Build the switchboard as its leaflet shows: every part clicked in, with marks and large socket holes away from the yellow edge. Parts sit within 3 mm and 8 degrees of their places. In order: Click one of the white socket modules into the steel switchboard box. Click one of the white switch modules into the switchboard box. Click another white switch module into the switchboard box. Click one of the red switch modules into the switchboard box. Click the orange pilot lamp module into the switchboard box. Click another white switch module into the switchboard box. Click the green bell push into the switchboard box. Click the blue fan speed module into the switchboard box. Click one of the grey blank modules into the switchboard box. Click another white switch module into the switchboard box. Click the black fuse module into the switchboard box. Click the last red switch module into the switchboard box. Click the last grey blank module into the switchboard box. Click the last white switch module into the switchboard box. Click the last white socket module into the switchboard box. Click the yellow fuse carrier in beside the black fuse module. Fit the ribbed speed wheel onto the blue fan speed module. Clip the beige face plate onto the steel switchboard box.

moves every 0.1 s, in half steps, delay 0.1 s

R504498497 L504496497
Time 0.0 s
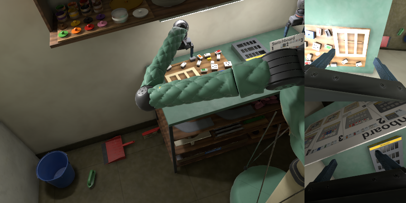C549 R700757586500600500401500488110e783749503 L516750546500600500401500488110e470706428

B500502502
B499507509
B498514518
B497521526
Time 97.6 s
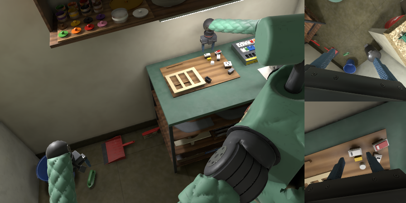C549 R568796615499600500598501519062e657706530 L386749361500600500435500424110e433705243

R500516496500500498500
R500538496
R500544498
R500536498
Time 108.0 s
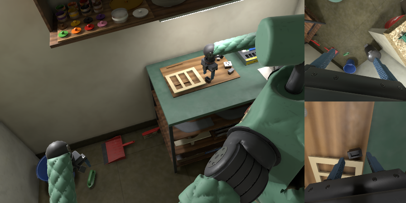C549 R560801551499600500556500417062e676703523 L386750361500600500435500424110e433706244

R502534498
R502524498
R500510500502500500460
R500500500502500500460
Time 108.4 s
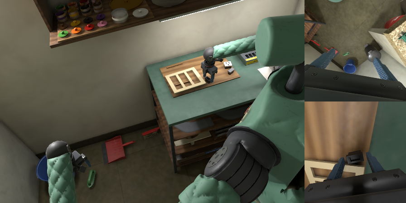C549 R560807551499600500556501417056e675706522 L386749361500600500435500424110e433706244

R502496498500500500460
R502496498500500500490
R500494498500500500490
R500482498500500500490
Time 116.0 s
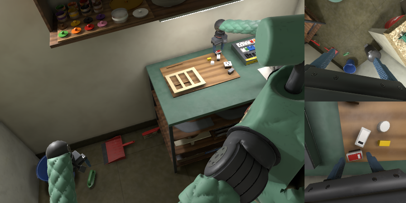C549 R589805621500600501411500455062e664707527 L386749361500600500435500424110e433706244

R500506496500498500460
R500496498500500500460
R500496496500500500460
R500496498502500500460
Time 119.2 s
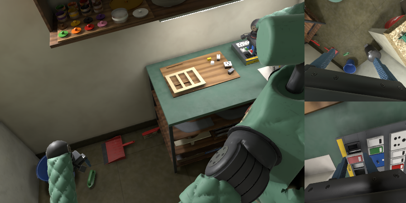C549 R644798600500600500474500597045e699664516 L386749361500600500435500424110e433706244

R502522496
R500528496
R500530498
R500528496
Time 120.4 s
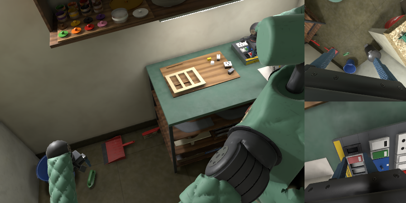C549 R644803600500600500474500597045e698668517 L386749361500600500435500424110e433706244

hold
hold
hold
R502492498500500500507
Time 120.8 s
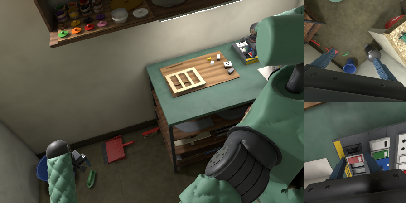C549 R644803600500600500474500597062e698668517 L386749361500600500435500424110e433706244

R502476498
R496458494500494500500
R475446477500470500500
R452446458500442500500
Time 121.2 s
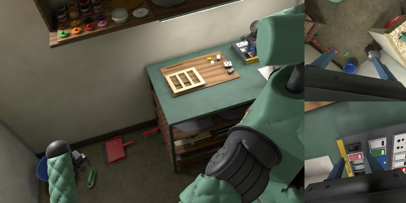C549 R642796598500600500464500593062e699662516 L386749361500600500435500424110e433706244

R438462449500422500500
R433480447500412500500
R433492447500406500500
R440496451500410500500
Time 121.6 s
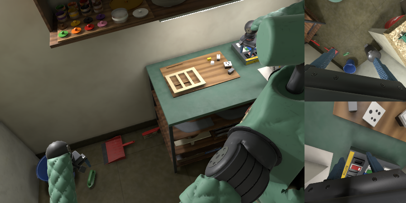C549 R628791587500600501415500553062e700659516 L386749361500600500435500424110e433706244

R440498451498408500500
R438496449500406500500
R437498447500408500500
R435500447500410500500
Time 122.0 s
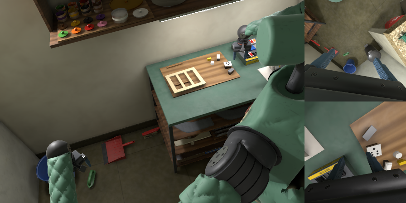C549 R612792575500600501403500475062e699663517 L386749361500600500435500424110e433706244

R440504451500422500500
R448510456500436500500
R467518472498460500500
R487520487500484500500
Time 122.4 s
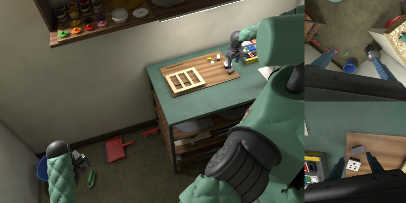C549 R603794567500600500420500440062e697670518 L386749361500600500435500424110e433706244

R498512494500494500500
hold
hold
hold
R500514498500500502500
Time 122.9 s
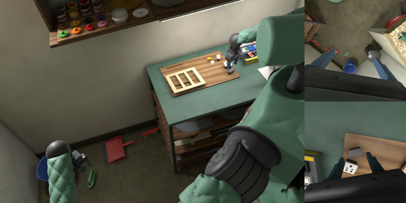C549 R602796567500600500422500438062e696672518 L386749361500600500435500424110e433706244

R500532498
R502538498e484536507
R500536498502500500500
R498522498
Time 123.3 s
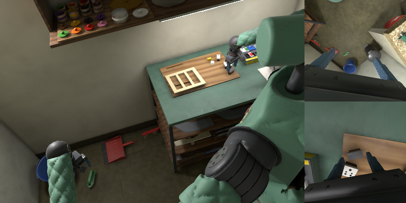C549 R602804567500600500422500438062e695677518 L386749361500600500435500424110e433706244

R502508496500500500460
R502500498500500500460
R502498498500500500460
R502496498502500500460
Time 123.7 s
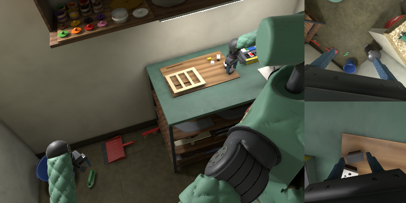C549 R602806567500600500422500438045e694678518 L386749361500600500435500424110e433706244

R500496498502500500490
R500496498500500500490
R500494498500500500490
R500482498
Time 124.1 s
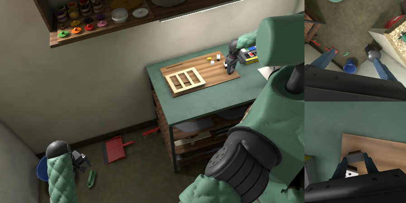C549 R602806567500600501422500437045e694678518 L386749361500600500435500424110e433706244

R502464498
R508436504500494500500
R519416513500486500500
R544424534500470500500
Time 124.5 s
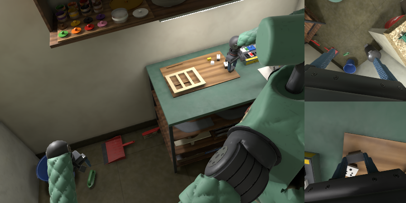C549 R604797568500600501424500435045e697669517 L386749361500600500435500424110e433706244

R569450555500452500500
R585472568500440500500
R593488570500434500500
R595494568500432500500
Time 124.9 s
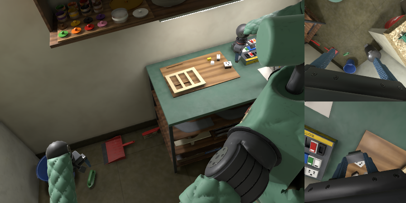C549 R622787583499600500460500408045e700658516 L386749361500600500435500424110e433706244

R593496562502432498500
R593498558502434498500
R593500554502438500500
R580508542502450500500
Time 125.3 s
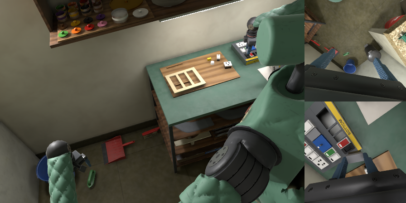C549 R642788597499600500508500400045e701655515 L386749361500600500435500424110e433706244

R559514529502464498500
R533518514502480498500
R512516503500492500500
R502510498500498500500
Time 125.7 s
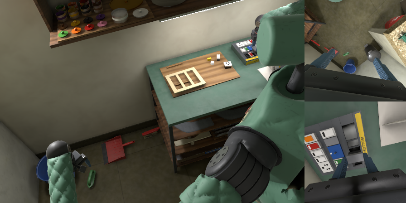C549 R650792601499600501526501403045e700658515 L386749361500600500435500424110e433706244

R500500496
hold
hold
R500504498
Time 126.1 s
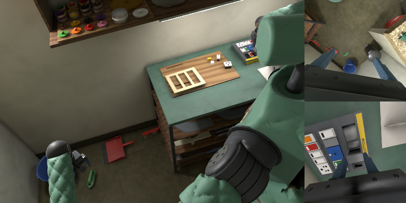C549 R650793601499600500526501403045e700658515 L386749361500600500435500424110e433706244

R498514498500498500500
R498522498
R500524498
R500522496
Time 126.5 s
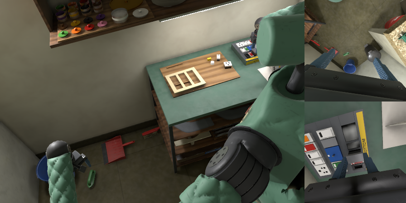C549 R650797601499600500527500404045e700662516 L386749361500600500435500424110e433706244

R500524496
R500526496
R502530496
R502530496
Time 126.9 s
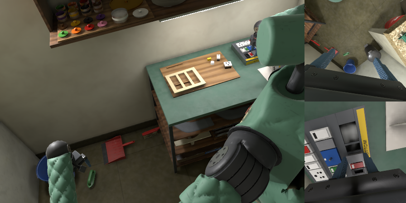C549 R650803601499600501527501404045e699667517 L386749361500600500435500424110e433706244

R500524496
R500512496
R500500496
R502498496
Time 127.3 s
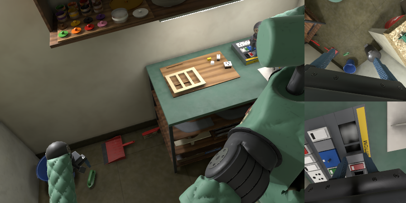C549 R650803601500600500527500404045e699667517 L386750361500600500435500424110e433706244

hold
hold
R500496496
R500496496500500500510
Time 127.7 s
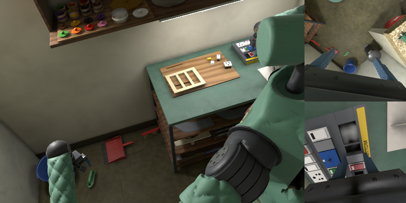C549 R650803601499600500527500404045e699666517 L386749361500600500435500424110e433706244

hold
hold
hold
R500494498500500500507
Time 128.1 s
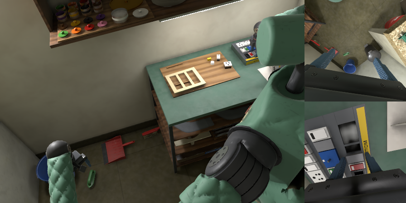C549 R650803601499600500527500404055e699666517 L386749361500600500435500424110e433706244

R502478498
R494458498500502500500
R462446500500508500500
R424446504500512500500
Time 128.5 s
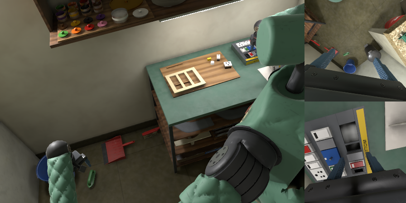C549 R649797602500600500525500403062e699663516 L386749361500600500435500424110e433706244

R392460507500518500500
R378480508500524500500
R370492508500528500500
R370496510500528500500
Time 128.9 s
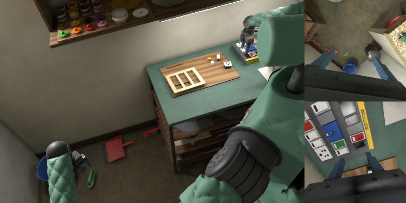C549 R625791603500600500510500401062e694675519 L386749361500600500435500424110e433706244

R370498508502526500500e435592527
R378498506502524500500
R390502505500520500500
R414510504500516500500
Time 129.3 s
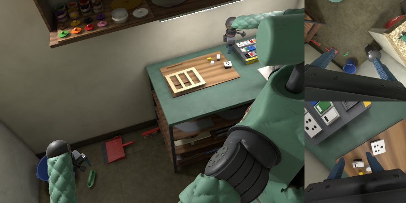C549 R597791606500600500490500400062e681692524 L386749361500600500435500424110e433706244

R450516500
R484518499
R498512496502502502500
hold
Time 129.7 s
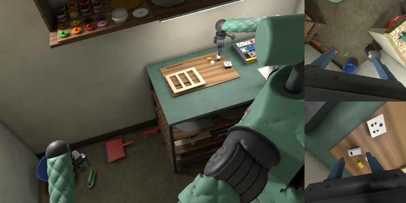C549 R587796606500600500485500401062e676698525 L386749361500600500435500424110e433706243

R502496498500500500500
hold
hold
R502516500
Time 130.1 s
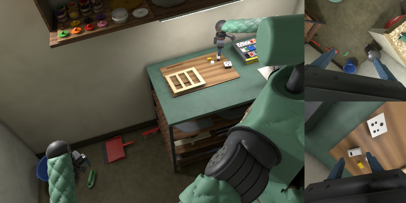C549 R587796606500600500485500401062e676698525 L386749361500600500435500424110e433706244

R502536500
R500542498
R500538498
R502522498
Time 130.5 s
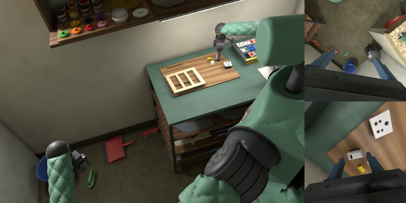C549 R587804607500600500484500401062e673703525 L386749361500600500435500424110e433706244

R500506496502500500460
R500498498502500500460
R500496498500500500460
R500496498500500500460
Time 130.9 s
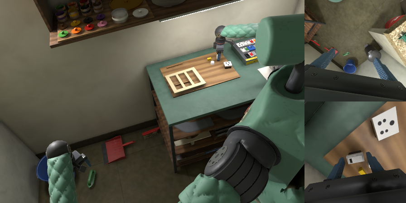C549 R587807607500600500484500401049e673704525 L386749361500600500435500424110e433706244

R502496498500500500490
R502496498500500500490
R502492498502500500490
R500478496
R504458496
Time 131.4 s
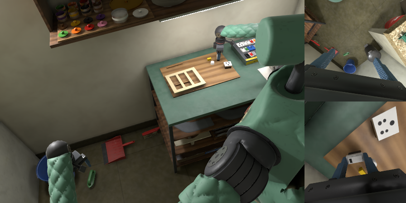C549 R588806607500600501484501401045e673703525 L386749361500600500435500424110e433706244

R518428495500496500500
R540408496500492500500
R574428492498488500500
R608456491498482500500
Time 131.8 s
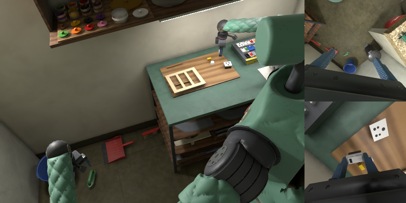C549 R593791606500600501489501401045e683690523 L386749361500600500435500424110e433706244

R626480490500478500500
R630490492500478500500
R626496490498476500500
R626496492500476500500
